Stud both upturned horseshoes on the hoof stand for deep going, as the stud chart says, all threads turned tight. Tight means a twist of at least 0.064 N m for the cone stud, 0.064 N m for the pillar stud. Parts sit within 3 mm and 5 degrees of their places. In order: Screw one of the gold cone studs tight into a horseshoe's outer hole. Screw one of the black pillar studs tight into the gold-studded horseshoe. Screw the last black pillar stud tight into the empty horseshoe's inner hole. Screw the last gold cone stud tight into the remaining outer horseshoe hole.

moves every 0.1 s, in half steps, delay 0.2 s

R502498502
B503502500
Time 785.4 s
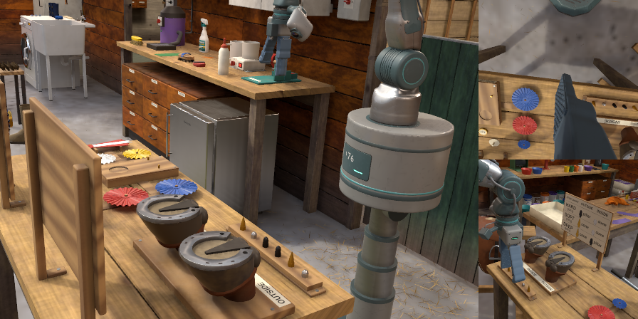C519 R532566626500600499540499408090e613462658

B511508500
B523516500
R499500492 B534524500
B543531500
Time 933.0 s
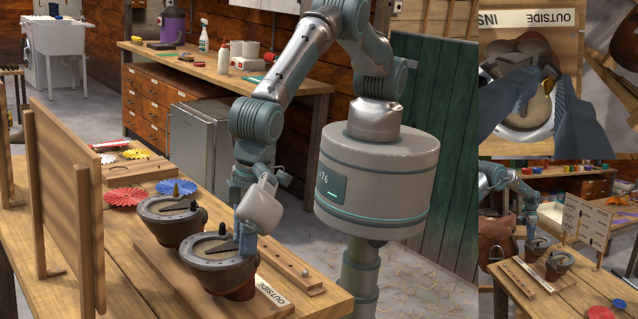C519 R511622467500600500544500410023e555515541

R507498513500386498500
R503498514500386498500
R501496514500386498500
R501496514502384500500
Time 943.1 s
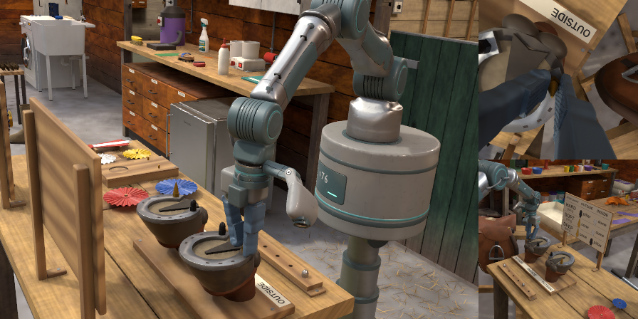C519 R510622468501600500556500417011e555515541

R494496501500616504500
R494496503500614502500
R496496504500612502500
R496496504500610502500
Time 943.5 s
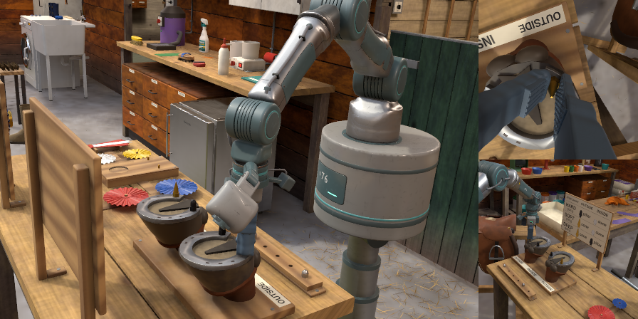C519 R509622468501600500477500403011e554516541

R496496504502602502500
R498496504502592500500
R498496504502580500500
R500496504500572500500
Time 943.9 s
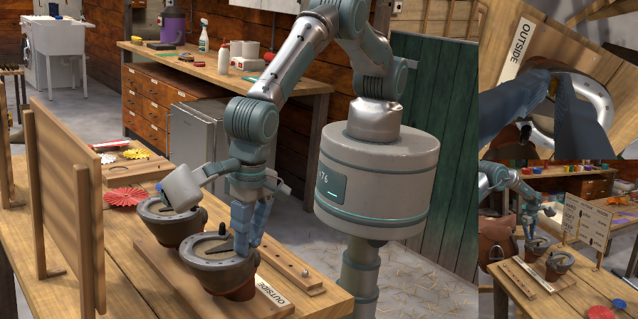C519 R508622469500600500418500443011e554516541

R500496504500562500500
R500496504500554500500
R500496504500546500500
R500496504500540500500
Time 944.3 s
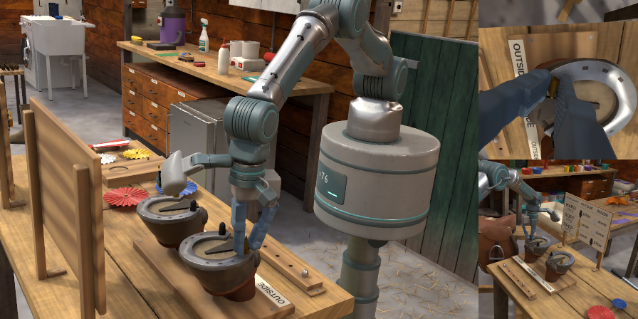C519 R508622470500600500401500486011e554515542

R500496504500534498500
R502496504500530498500
hold
hold
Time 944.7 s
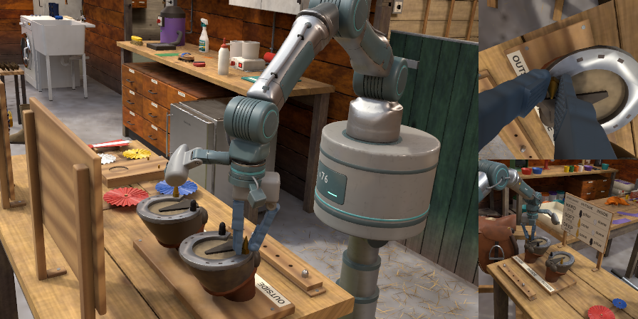C519 R508622470500600499401500511012e554515542

R502496502502502498500
hold
hold
R502496502500500498512
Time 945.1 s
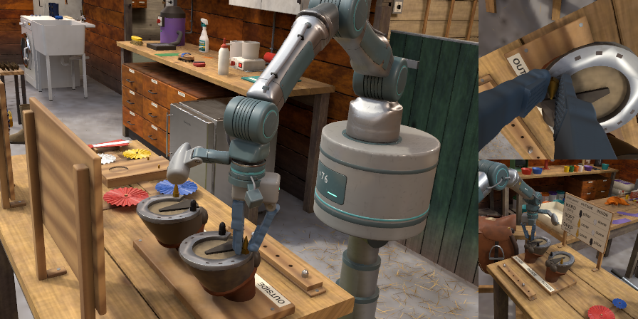C519 R508622470500600500401500514012e554515542

hold
hold
hold
R502496504
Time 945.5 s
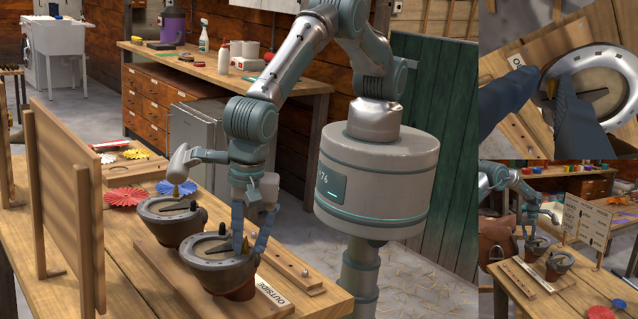C519 R508622470500600500401500514024e554515542

R498492504
R496482504
R496466504
R499450506
R503430506
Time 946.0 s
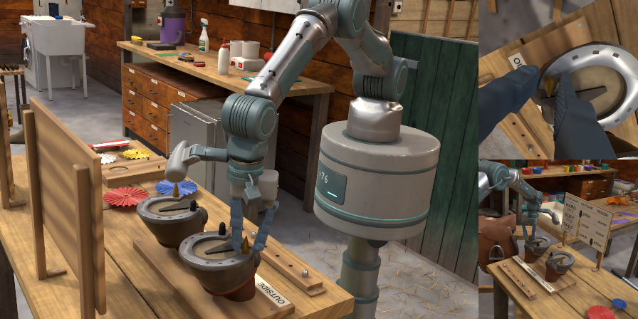C519 R507619470500600500401500514024e554514542

R509414509
R524408518
R539414526
R551428533
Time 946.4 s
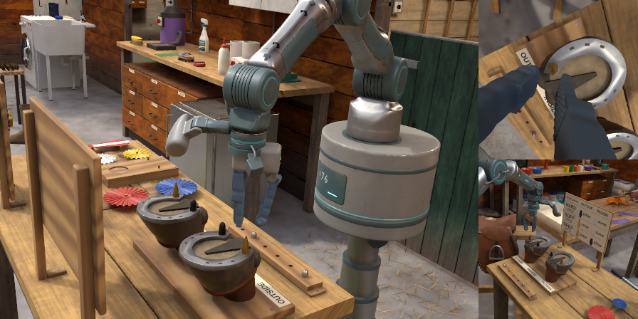C519 R509604471500600500401500514024e557505547

R556444537500500500500
R549462533
R537474527
R519488514
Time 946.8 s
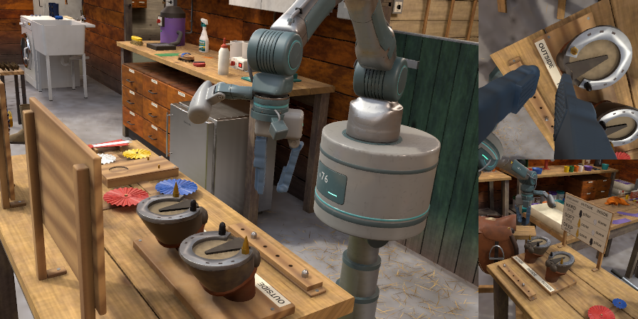C519 R519592478500600500401500514024e564492554

hold
hold
R500496504
hold
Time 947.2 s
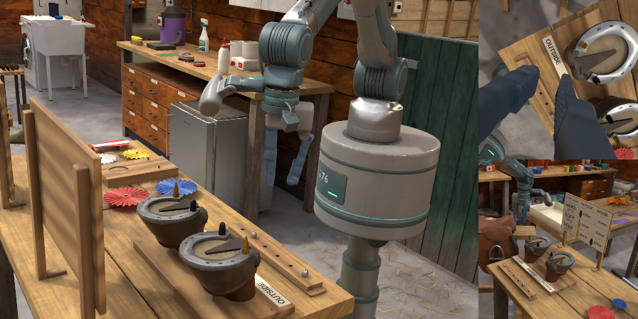C519 R522591479500600500401500514024e566490556

hold
R502496504
R502496504
hold
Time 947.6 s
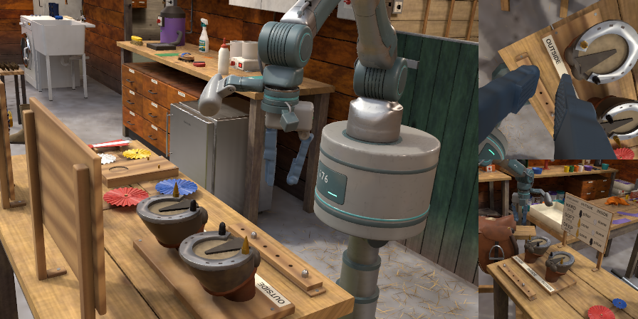C519 R522591480500600500401500514024e566490556

hold
hold
hold
hold
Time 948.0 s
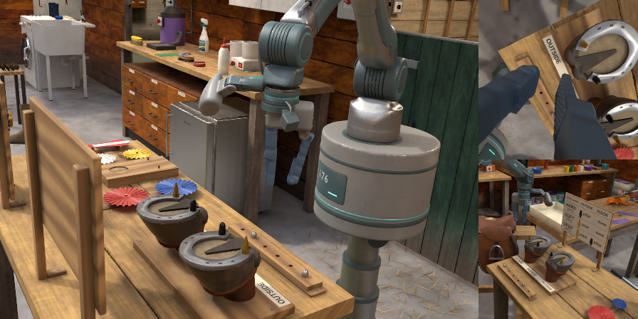C519 R522591480500600500401500514024e566490556

hold
hold
hold
hold
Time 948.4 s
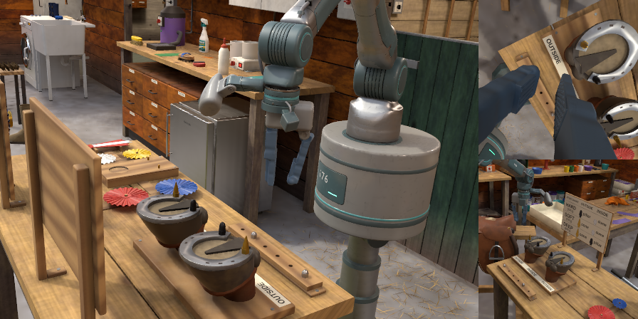C519 R522591480500600500401500514024e566490556

done
